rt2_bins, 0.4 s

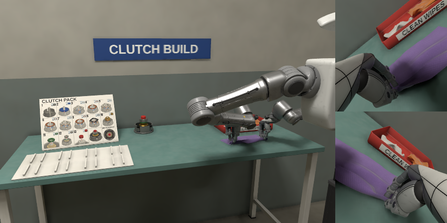R 454 74 25, 1 0 -100, 100 0 1, 0, tips 18 45 133, 26 61 135, 6 61 135, -11 46 60. L 454 278 26, 0 0 -100, -100 -1 0, 1, tips 17 -42 133, 25 -59 135, 7 -58 135, -11 -46 60. Base. Camera -834 980 564, 94 -23 -25, -24 -97 0

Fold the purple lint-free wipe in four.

0 128 127 128 128 128 128 255 128 128 128 128 128 128 128 128 128 128 128 128 128 127 128 128 128 128 255 128 128 128 128 128 128 128 128 128 128 128 128 128 128 128
